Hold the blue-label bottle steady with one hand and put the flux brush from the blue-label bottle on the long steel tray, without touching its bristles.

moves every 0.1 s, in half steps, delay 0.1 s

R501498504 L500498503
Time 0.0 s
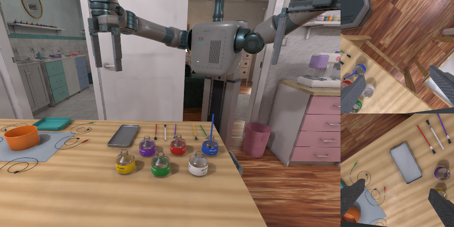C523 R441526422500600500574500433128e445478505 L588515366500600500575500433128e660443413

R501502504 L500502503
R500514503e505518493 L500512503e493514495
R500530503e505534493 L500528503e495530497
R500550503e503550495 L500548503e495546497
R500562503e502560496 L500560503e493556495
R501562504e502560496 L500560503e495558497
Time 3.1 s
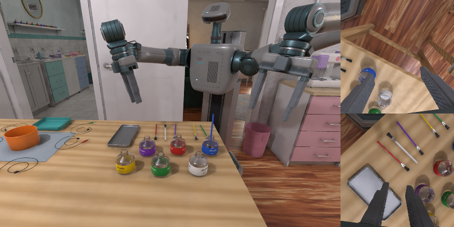C523 R470559419529596496554480418034e444515504 L576553375480598494557506418092e667480412

R617512487499532456500 L447542540488532529500
R612512486498532454500 L449542536488532529500
R606512486498534454500 L450542534489530528500
R600510485496534456500 L454540532489530528500
R596510483498532457500 L455540531488530529500
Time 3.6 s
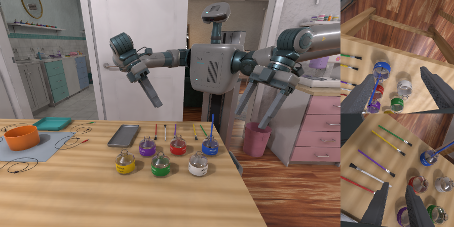C523 R492562415553584486527468409034e442527505 L566562382461592492538508408092e673491411

R591508483498532457500 L457540526488530529500
R588508483499532456500 L460540524489530530500
R582506482498532454500 L460540521488530529500
R577506482498532454500 L463540518488530529500
R571506481496532456500 L466540516488530529500
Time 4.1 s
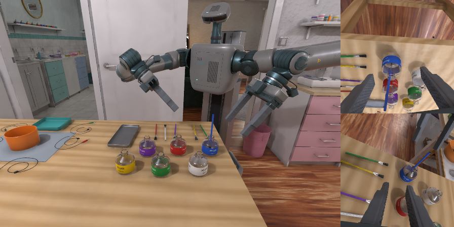C523 R509564411570566472496464407034e441542509 L557570386443582495517506402092e678503410

R564504482498532457500 L468538514489530528500
R551504486499526464500 L475532511491526523500
R536502490498520473500 L482524507492518518500
R522500495499512483500 L490514503
L495506504497504505500
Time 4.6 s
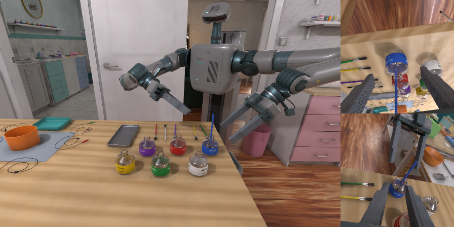C523 R520565408577548458471467410034e442556514 L552577388430572501498500400092e679511410

hold
L500498503
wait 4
R501498504 L500496506
R500496506 L500496506500502500500
hold
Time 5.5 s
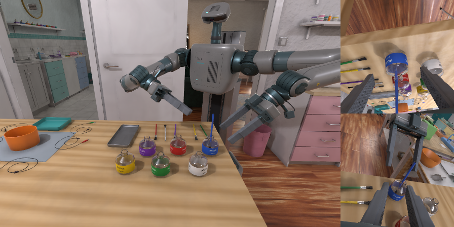C523 R521565408577546456469467411034e442559514 L551578388429571502497500400092e679512410

L500496506
R501498504
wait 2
R500498503
R503498500500502497500 L494504502
R510500497501508492500 L483518501
R519504492499514483500 L466536503
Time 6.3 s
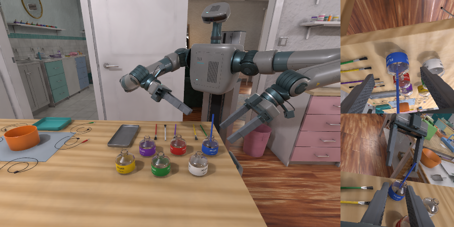C523 R521565408577545456468467411034e442559515 L551578389429571502497500400092e679512409

R526506488499520474500 L449554504
R531508484498524467500 L439564505500500500497
R530506482499526464500e515562524 L436564505e400466451
R530506482497528463500 L444554506e411476458
R527504482497528463500 L457540505498498501497
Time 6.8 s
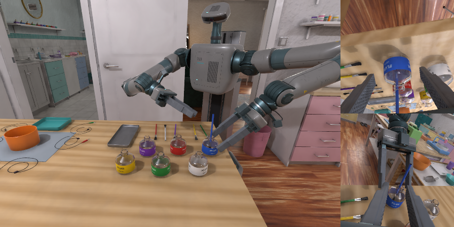C523 R526567405578533446453474416034e444567518 L542588389430571503496500400089e665504402

R524504485499530462500 L474524506
R518504484499530462500 L485512505500500500497
R515504487499526464500
R511500488498522470500 L497500503500500500497
R506498492497514479500 L500498503
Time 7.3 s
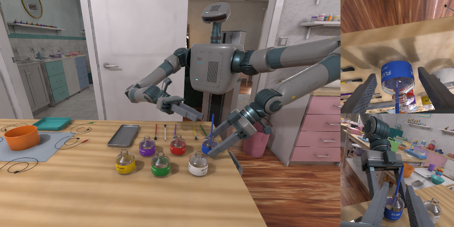C523 R531568401571512430431489428034e448580523 L536594389430571502497500400080e656501398

L500498503498500501497
hold
R500498503499502498500 L500498503500500500497
R501498504
R501498504 L500496503500500500497
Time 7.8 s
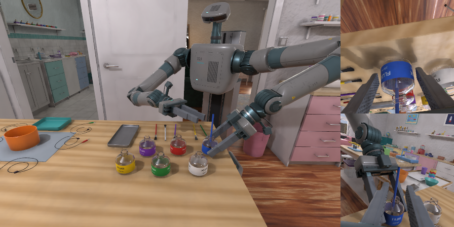C523 R531568400568507427427494432034e449583524 L536594389429571502497500400074e656501398

hold
L501498504500500500497
hold
L501498504500500500497
hold
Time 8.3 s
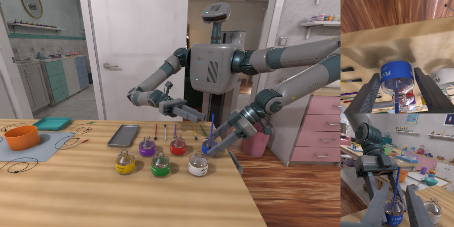C523 R531568400568507427427494432034e449583524 L536594389429571502497500400065e656502398

L498498504500500500497
hold
L498498504500500500497
hold
R503492500 L500498503500500500497
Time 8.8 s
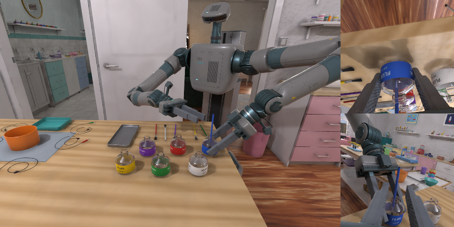C523 R531568400568507427427494432034e449583524 L536594389429571502497500400060e656502398

R510484494
R521478485
R532480473
R540486463501500502500
R540492461
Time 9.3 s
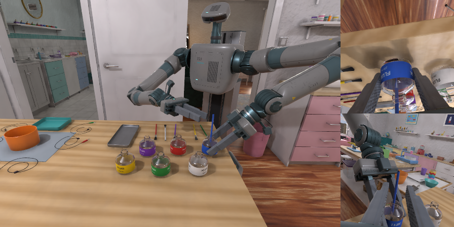C523 R534566398568507427427494432034e450581521 L536594389429571503497500400060e656502398

R535496464500500503494
R528498474
R517500483500500500494
R509498492
hold
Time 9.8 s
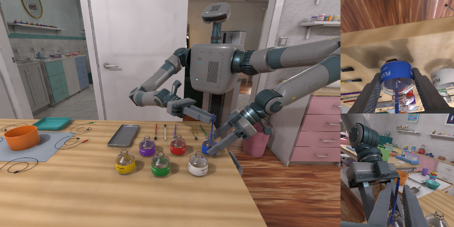C523 R540566391568508427427493432022e455580513 L536594389429570503497500400060e656502398

hold
R501498502500502500494
hold
R503498503500500500494
hold
